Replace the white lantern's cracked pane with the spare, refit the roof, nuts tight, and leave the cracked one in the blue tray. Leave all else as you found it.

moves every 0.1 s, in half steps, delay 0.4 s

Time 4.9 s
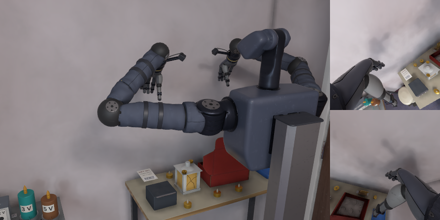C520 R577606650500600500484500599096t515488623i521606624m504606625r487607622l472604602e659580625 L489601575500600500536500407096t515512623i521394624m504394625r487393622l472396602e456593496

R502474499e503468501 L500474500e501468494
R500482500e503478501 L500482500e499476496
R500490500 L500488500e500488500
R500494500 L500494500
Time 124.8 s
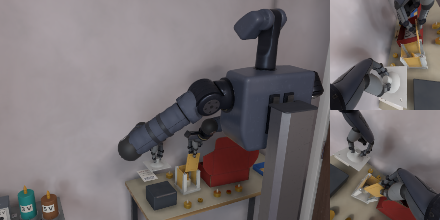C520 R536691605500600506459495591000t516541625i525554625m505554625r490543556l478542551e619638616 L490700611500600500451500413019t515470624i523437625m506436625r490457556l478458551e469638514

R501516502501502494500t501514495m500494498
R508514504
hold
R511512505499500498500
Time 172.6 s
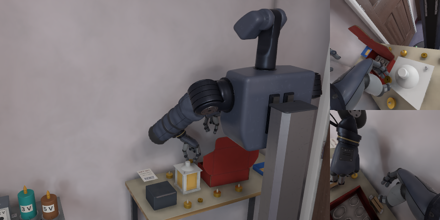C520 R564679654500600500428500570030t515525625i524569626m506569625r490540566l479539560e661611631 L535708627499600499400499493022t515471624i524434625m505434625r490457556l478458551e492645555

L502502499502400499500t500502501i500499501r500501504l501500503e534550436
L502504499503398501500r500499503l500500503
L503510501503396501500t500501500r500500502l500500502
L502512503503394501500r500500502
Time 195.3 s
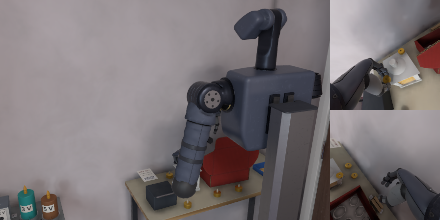C520 R565679654500600500428500570030t515525625i524569626m506569625r490540566l479539560e661611631 L524708600500600500551500414017t514469624i524438625m507437624r490457556l478458551e518668500

hold
hold
L500502500t503483495i498510497m499506499
L500506500t503482494i498511496m499506498
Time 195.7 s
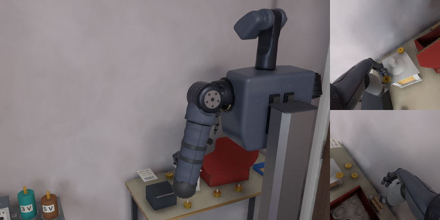C520 R565679654500600500428500570030t515525625i524569626m506569625r490540566l479539560e661611631 L524709600500600500551500414017t514469624i524438625m507437624r490457556l478458551e518668500

L500506500t503481494i498512496m500507498
L500504500500502500500
L500500500500508500500
L501496502500522500500e463490498
L502496503500558500500
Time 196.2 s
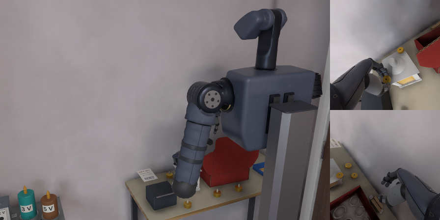C520 R565679654500600500428500570030t515525625i524569626m506569625r490540566l479539560e661611631 L524710600500600500551500414016t515469624i524438625m506438625r490457556l478458551e518668500

L501498502500596500500
L500498500499610498500
L500500500499608498500
L500498500501600497500
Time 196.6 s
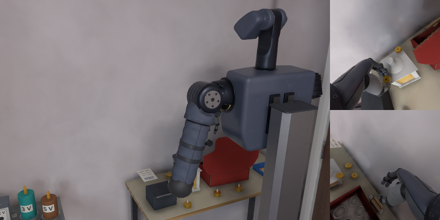C520 R565679654500600500428500570030t515525625i524569626m506569625r490540566l479539560e661611631 L524710600499600500532500405016t515469624i524438625m506438625r490457556l478458551e509666500

L500496500501596497500
L503496501499596498500
L502496499499598498500e453442589
L500498500499600498500
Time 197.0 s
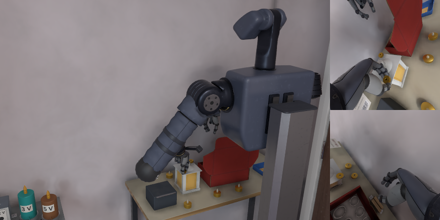C520 R564679654500600500428500570030t515525625i524569626m506569625r490540566l479539560e661611631 L524710600499600500455499411016t515469624i524438625m506438625r490457556l478458551e480650508

L497498502499606498500
L501496502499614498500
L501496502499616498500
L503496501497616499500t501481494e540490603
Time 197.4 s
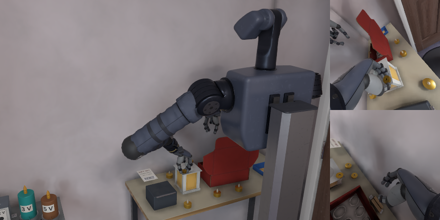C520 R565679654500600500428500570030t515525625i524569626m506569625r490540566l479539560e661611631 L524710600499600500407499463016t515469624i524438625m506438625r490457556l478458551e471639525

L503496501498618501500
L501496502498610501500
L503496501498570501500
hold
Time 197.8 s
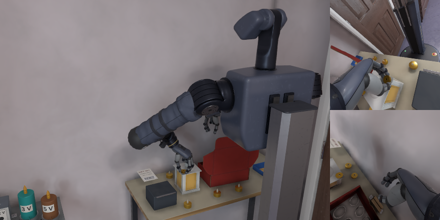C520 R565679655500600500428500570030t515525625i524569626m506569625r490540566l479539560e661611631 L524710600500600500411500545016t515469624i524438625m506438625r490457556l478458551e477638545

hold
hold
Lt500482494
hold
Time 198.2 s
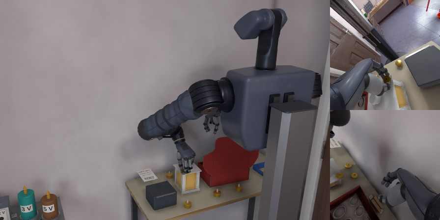C520 R565679655500600500428500570030t515525625i524569626m506569625r490540566l478539560e661611631 L524710601500600500446500584016t515469624i524438625m506438625r490457556l478458551e484637557

hold
L502498499500498500500t500491498i499506499m500503499
L500496500500486500500t501500500i500499500m500501500
L500492500500446500500t500501500i500498500m500498500
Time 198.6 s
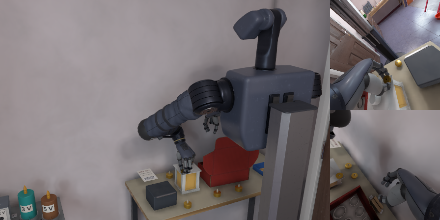C520 R564679655500600500428500570030t515525625i524569626m506569625r490540566l479539560e661611631 L524710600500600500446500584016t515469624i524438625m506438625r490457556l478458551e484637557

L500488500500406500500t501502500i500497500m500497500e455504429
L498486497500386500500t500504500i499498500m500496500e446502408
L498490497501382502500e450500396
L498494497503382501500m500498500r500502502l500501501e459498395
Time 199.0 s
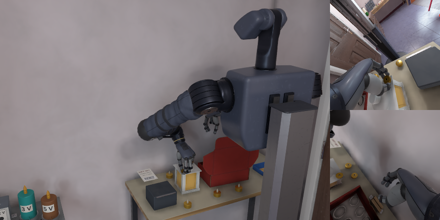C520 R565679655500600500428500570030t515525625i524569626m506569625r490540566l479539560e661611631 L524709601500600500432500573019t515470625i524435626m506437625r490457556l478458551e482637553

L499498498502382499500r500502506l500502505
L502500499502386499500m500499500r500500505l500501504e491516400
L504500499502392499500r500500503l501501506e528550395
L503500498502394499500r500500502e563576393
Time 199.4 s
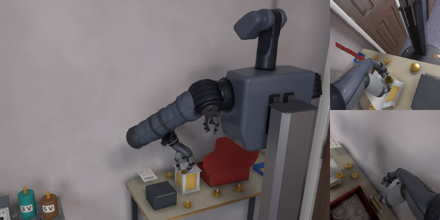C520 R564679654500600500428500570030t515525625i524569626m506569625r490540566l479539560e661611631 L524707600499600500400499496026t515474625i523433626m506433625r490458556l478459551e471637533

L501500497501396502500r500500502l501501503e580576408
L499504498501394502500r500500502l500500502
L498506501502390503500r500500502
L500510500499386503500r500500502
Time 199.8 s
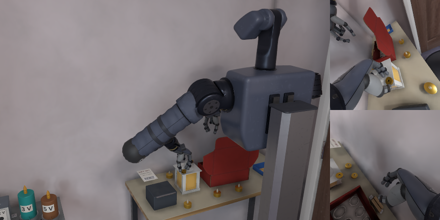C520 R565679655500600500428500570030t515525625i524569626m506569625r490540566l479539560e661611631 L525707600501600499434500424027t515474625i523433626m506432625r490459562l479461557e476646512

L500514500499382503500
L501514497501404504500r500501501
L501508497501448504500r500501501
hold
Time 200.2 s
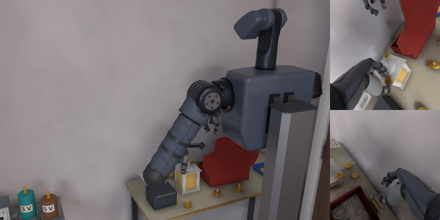C520 R564679654500600500428500570030t515525625i524569626m506569625r490540566l479539560e661610631 L524708600501600500509499400027t515474625i523433626m506432625r490459565l478461559e501662500

hold
hold
hold
L504498499
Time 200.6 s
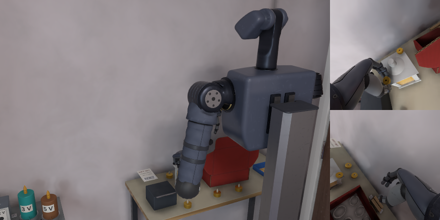C520 R565679655500600500428500570030t515525625i524569626m506569625r490540566l479539560e661610631 L524709600500600500552500414027t515475625i523433626m506432625r490460566l478461559e521669500

L504498499
hold
L500500500
hold
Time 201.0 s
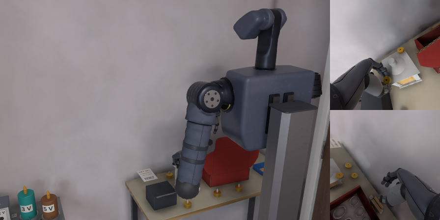C520 R565679654500600500428500570030t515525625i524569626m506569625r490540566l479539560e661610631 L524710600500600500551500414027t515475625i523433626m506432625r490460566l478461559e521669500

hold
L499500498t500496500i500505500m500504500
Lt500494500i500507500m500505500
L499500498499502498500t500494500m500505500
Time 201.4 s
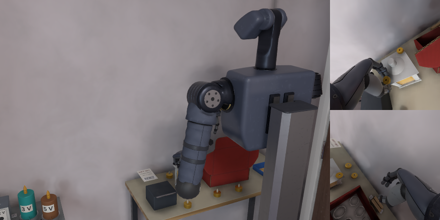C520 R564679654500600500428500570030t515525625i524569626m506569625r490540566l479539560e661610631 L524709600500600500551500414027t515475625i523433626m506432625r490460566l478461559e521669500

L499500498t500499499i500502499m500501499
L499500498500508500500t501492498i499505498m500504498r500500499l501500499
L499500498500520500500t502485495i499508497m499507497r500500497l501500497
L500500500500558500500t502481494i499510497m499509497
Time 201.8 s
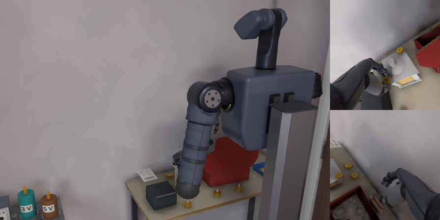C520 R565679654500600500428500570030t515525625i524569626m506569625r490540566l478539560e661610631 L524709600500600500551500414019t515471625i524438626m506436626r490460566l478461559e521669499

L500500500500594500500r500500497l501500497
L500498500502608499500t501481494i498510497m500509497r500500497
L500500500501608497500l500500498
L498500501499604498500r500500497l500500498
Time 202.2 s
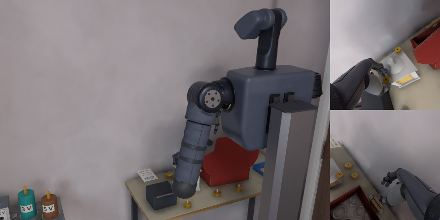C520 R565679655500600500428500570030t515525625i524569626m506569625r490540566l478539560e661610631 L524710600500600499532500405016t516469624i524439625m506437625r490460563l479461557e512666498

L497498499499600498500t500481494l500500498
L497498499499598498500m500508497r500499497l500499498e443450569
L498500501499596498500
L498500501501598497500t500483495i499509497m500507497l500499498
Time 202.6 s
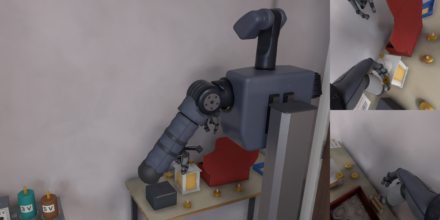C520 R564679654500600500428500570030t515525625i524569626m506569625r490540566l479539560e661610631 L524710600499600500455499411016t516469624i524440625m506438625r490460560l479460554e482651507

L498500501501606497500t499484495r500499499
L499500503499614498500t499485495i499508497l500499499
L501500502497618499500r499499499
L502498503498618501500t500486495r499499499
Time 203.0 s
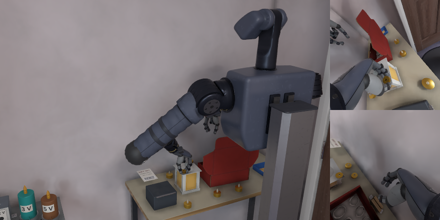C520 R565679654500600500428500570030t515525625i524569626m506569625r490540566l479539560e661611631 L524710599499600500407499463016t516469624i524439626m506438625r490459557l479459552e474644522

R500500500 L502498503500618500500t500484495
L501498502499610498500t500482494i498509497m500508496r500498499
L501498502497570499500t500481494
L504498502498526501500m499509496
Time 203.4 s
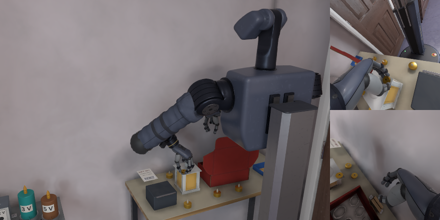C520 R565679655500600500428500570030t515525625i524569626m506569625r490540566l479539560e661611631 L524710600500600500411500546016t515469624i524440625m506437625r490458556l478458551e480642543

hold
hold
L503498501500498500500t500486496i498507498m500507498
L503498501500486500500t500495499i499502499m500502499
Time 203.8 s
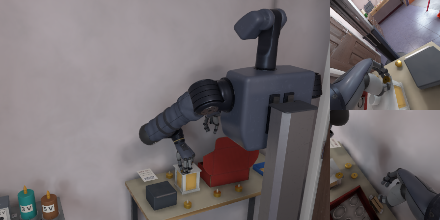C520 R565679655500600500428500570030t515525625i524569626m506569625r490540566l479539560e661611631 L524710600500600500446501584016t515469624i524440625m507437625r490457556l478458551e485641554

L503492501501446502500t500501500i500499500m500499500
L503488501501406502500t500502500i500498500m500498500
L499486498500386500500t500503500i500497500m500498500
L497490499500382500500t500503500m500497500e457504399
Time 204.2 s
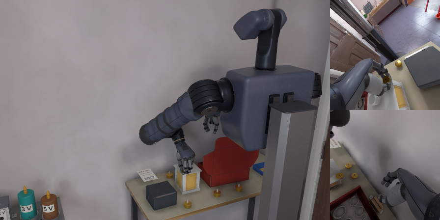C520 R564679654500600500428500570030t515525625i524569626m506569625r490540566l479539560e661611631 L524710600500600500442500582017t514469624i524439625m506437625r490457556l478458551e485641553

L497494499500382500500m500499500
L502498499502384499500i500497500m500499500r500502504l501502502
L503500498502390499500t501501500r500501503l501503503e496512400
L502500496502396499500r500502507l500502505e523532405
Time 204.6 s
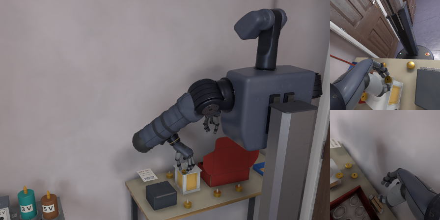C520 R564679654500600500428500570030t515525625i524569626m506569625r490540566l479539560e661611631 L524707600499600500402499517023t514472624i524435626m506433625r490457556l478458551e477643536

L501502497501398502500r500500504
L502502499501398502500r500500504l501501503e558550425
L503502501501396502500r500500502l501500502
L502506499501392502500r500500502
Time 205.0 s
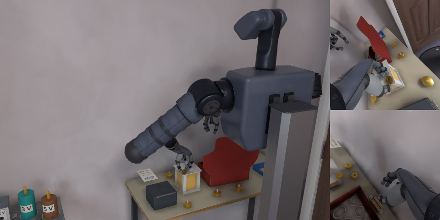C520 R565679655500600500428500570030t515525625i524569626m506569625r490540566l479539560e661611631 L524707600500600499421500439026t515473624i524433626m506432625r490459560l479461554e476646515

L500510500499388503500l500500501
L502516499499384503500r500501501l500500501
L502516499499400503500r500501501l500500501
L502510496498444504500r500501501
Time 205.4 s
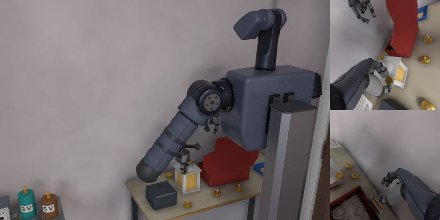C520 R564679654500600500428500570030t515525625i524569626m506569625r490540566l479539560e661611631 L524707600501600500486500401026t515474624i524432626m506432625r490459564l479461558e493658501

L501504497498482504500
hold
hold
hold
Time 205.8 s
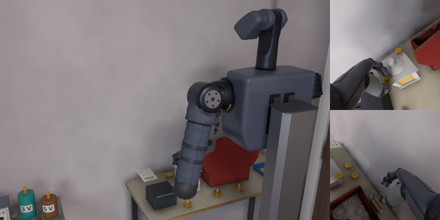C520 R565679654500600500428500570030t515525625i524569626m506569625r490540566l479539560e661611631 L525709600501600501550500413027t515474624i524432626m506432625r490460565l479461559e522669499

L504500499t500498500i499503500m500503500
Lt500496500i499506500m500505500
L503502498t500496500i500506500m500505500
L501502497500502500500t500501500i500502500m500502500
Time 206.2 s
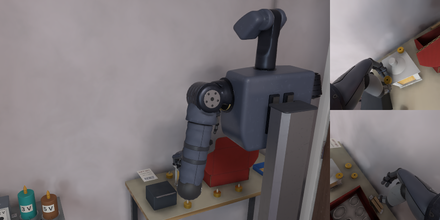C520 R564679654500600500428500570030t515525625i524569626m506569625r490540566l479539560e661611631 L524710599500600500551500414027t515474624i524432626m506432625r490460566l479461559e523669499

L500500500500508500500t500495499i500502499m500502499
L500500500500522500500t501488496i499506497m500505497r500500497l500499498
L500500500499558498500t502481494i498509497m500508496l501500497
L501500502499594498500i498509497r500500497l501499497
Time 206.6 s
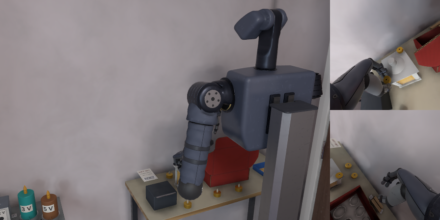C520 R565679654500600500428500570030t515525625i524569626m506569625r490540566l479539560e661611631 L525710599500600500551500414020t515472624i524437626m506437626r490460566l479461559e523669499

L500500500501610497500t501489497i499507498m500505498r500500497l501499498
L500500500501612497500t501486496i499509497m500506498r500500497l501499498
L500498500499608498500t501484495i499510497r500500497l500500498
L500498500499602498500t501483495m500507498r500500497l500500498
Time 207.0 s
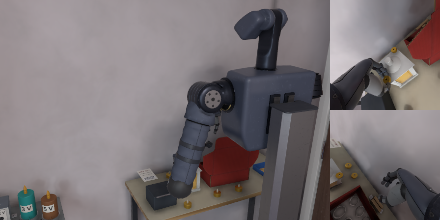C520 R565679654500600500428500570030t515525625i524569626m506569625r490540566l479539560e661611631 L525710599499600499512499401016t515469623i523437625m506439624r490460563l479461556e505664498

L500500500501600497500l500500498e447452572
L499500498501602497500r500499498l500499498
L499500498499604498500
L500500500499610498500
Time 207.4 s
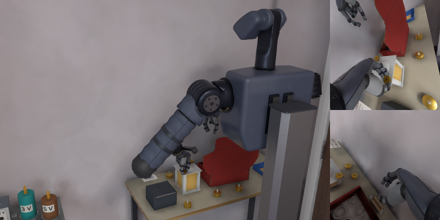C520 R564679655500600500429500570030t515525625i524569626m506569625r490540566l479539560e661611631 L525710600499600499437499422016t515469624i523437625m506439624r490460559l479460554e478648511

L500500500499616498500i499511497r499499499l500499499
L500500500497618499500
L500500500498618501500
L499500498498618501500t501486496i498510497r500499499
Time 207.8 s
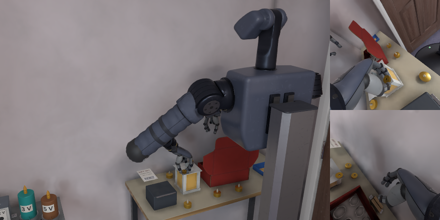C520 R565679654500600500428500570030t515525625i524569626m506569625r490540566l479539560e661611631 L524710600500600500401500489016t515469624i524437625m506438625r490459557l479459552e476644528

L499498498498598501500t501489497i498508498m499505498
L498498501498554501500t501489497i498507498r500499499
hold
Li499508497
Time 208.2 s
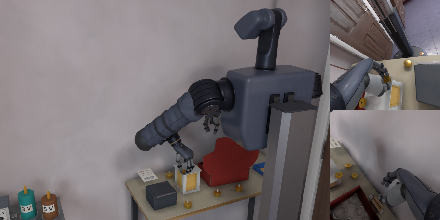C520 R565679655500600500428500570030t515525625i524569626m506569625r490540566l479539560e661611631 L525710600500600500428500569016t515469624i524437625m506438625r490458556l478458551e483642549

Lt501486496i499510497m500506497
L500500500500498500500t501492497i499506498m500504498
L500500500500494500500t500499500i500501500m500501500
L500496500500476500500t500501500i500499500m500499500
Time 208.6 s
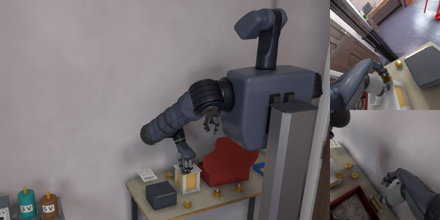C520 R565679654500600500428500570030t515525625i524569626m506569625r490540566l479539560e661611631 L524710600500600500446500584017t515469624i523437626m505438625r490457556l478458551e486641554

L502490499500434500500t500502500i500497500m500497500
L502488499503398501500t500503500i499496500m500496500
L499488496500384500500
L498490497500382500500i500498500m500497500r500500501l500500501e459506395
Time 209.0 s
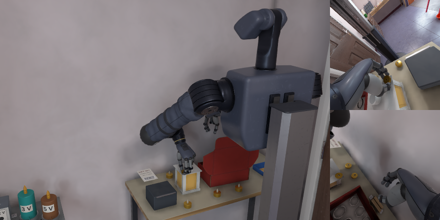C520 R565679655500600500428500570030t515525625i524569626m506569625r490540566l479539560e661611631 L524710600500600499440500580019t515471624i524436626m506438625r490457556l478458551e485641553

L499496498502380499500r500501504l500502504e465500394
L502498499502384499500r500503505l500501503
L503498501502392499500m501499500r500502506l501502505e496508407
L503500501503400501500r500500503l500500503e514520416
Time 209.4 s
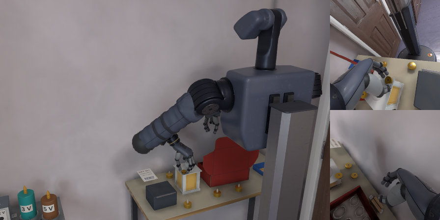C520 R564679654500600500428500570030t515525625i524569626m506569625r490540566l479539560e661611631 L524707600499600499401499512026t515474624i523432626m506433625r490457556l478458551e477644534

L503500498503402501500r500500502l500500503
L503498498502402499500r500500502l500500502e552546430
L503500501502398499500
L503504501501392502500r500500502l501500501
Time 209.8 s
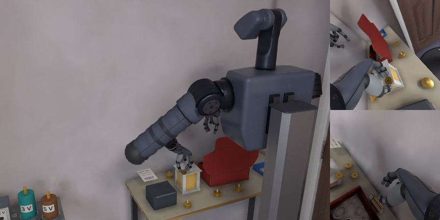C520 R565679654500600500428500570030t515525625i524569626m506569625r490540566l479539560e661611631 L524707600500600499423499436027t515474624i523432626m506432625r490460562l478460556e475646514

L503508501499386503500r500500502l501500501
L500514500499382503500
L502514499501404504500l500501501
L502508499499450503500
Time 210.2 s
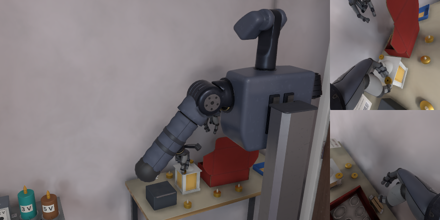C520 R564679654500600500428500570030t515525625i524569626m506569625r490540566l479539560e661611631 L525707599501600499488500401027t515474624i523432626m507432625r490460564l478460558e492658501

L500502500499484503500
hold
hold
L499500498t500496500i500506500m500505500
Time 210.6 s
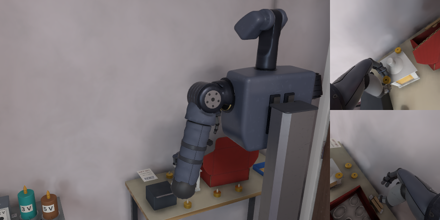C520 R565679655500600500428500570030t515525625i524569626m506569625r490540566l479539560e661611631 L525710599501600500550500413027t515474624i523432626m507432625r490460566l479461560e520669499

L497500499
L497500499500502500500t500496500i500506500m500505500
Lt500501500i500502499m500501500
Lt501493498i500504498m500502499r500500499l500500499
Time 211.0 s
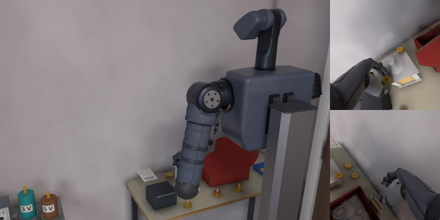C520 R564679654500600500428500570030t515525625i524569626m506569625r490540566l479539560e661611631 L524710599500600500551500414025t515473624i523433626m507433625r490460566l478461560e520669499

L500500500500502500500t501485496i499508498m499505498r500500497l501500497
L500500500500508500500t502480494i498510497m499508497
L500500500500520500500t502482494r500500497l501499497
L500500500500556500500t502484495i499510497m500506498r500500497l501499497
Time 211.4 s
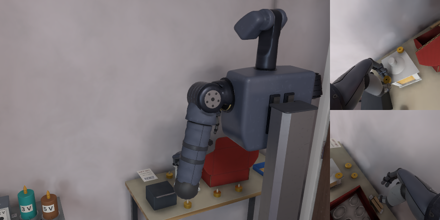C520 R565679654500600500428500570030t515525625i524569626m506569625r490540566l479539560e661611631 L524710599500600500551500414019t515471624i524437625m507437625r490460566l478461560e520669499

L501500502500594500500t501488497i499509498m500504499r500500497
L501500502499612498500r500500497l500500498
L500500500501612497500t502484495i498510497m500505498r500499497l500500498
L499500498501606497500t503481494i499511496m500506497l500500498
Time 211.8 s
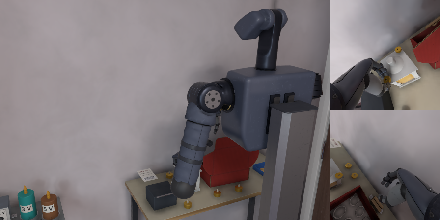C520 R565679654500600500428500570030t515525625i524569626m506569625r490540566l478539560e661611631 L524710599499600500532500405016t515469624i523437625m506439624r490460562l479460556e511666498

L499500498499600498500m500507497r500499498l500499498
L500500500499596498500
L499500498499596498500r499499498
L499500498499600498500
